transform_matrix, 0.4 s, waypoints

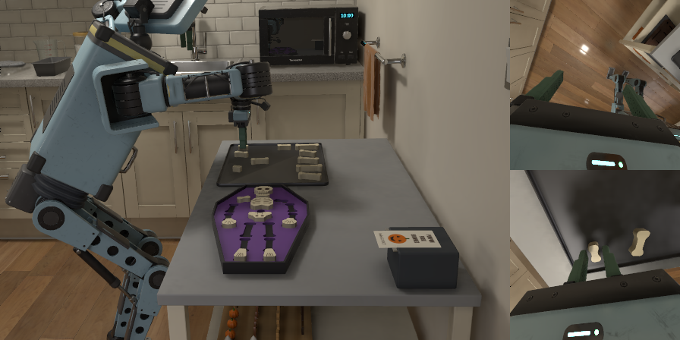R 459 -8 28, 0 0 -100, -38 -92 0, 27. L 377 441 321, 0 0 -100, 0 -100 0, 110. Base. Camera -89 -1840 555, 29 91 -31, 95 -31 -3
right matrix: 0.924 -0.382 0.004 0.459 -0.382 -0.924 -0.003 -0.008 0.005 0.001 -1.000 0.028; gripper: 0.027
left matrix: 1.000 0.001 0.001 0.377 0.001 -1.000 0.000 0.441 0.001 0.000 -1.000 0.321; gripper: 0.110
base: 0.000 0.000 0.000

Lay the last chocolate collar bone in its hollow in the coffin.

right matrix: 0.922 -0.386 0.005 0.459 -0.386 -0.922 -0.003 -0.008 0.006 0.000 -1.000 0.025
left matrix: 1.000 0.001 0.001 0.376 0.001 -1.000 0.000 0.441 0.001 0.000 -1.000 0.321
